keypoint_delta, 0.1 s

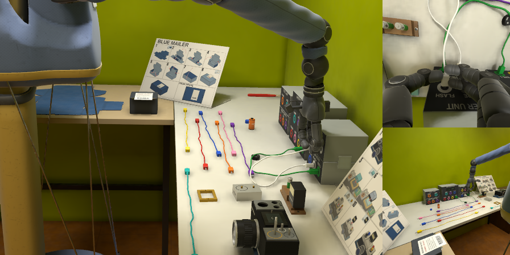R 381 537 1469, 7 99 7, -7 -7 99, 5, tips 0 -17 160, 15 5 160, -15 14 160. Base. Camera 640, 1 31 95, 100 -3 0

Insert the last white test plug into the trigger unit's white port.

R511498502500499504500500495t500529478i500477484m500476485 B500500500
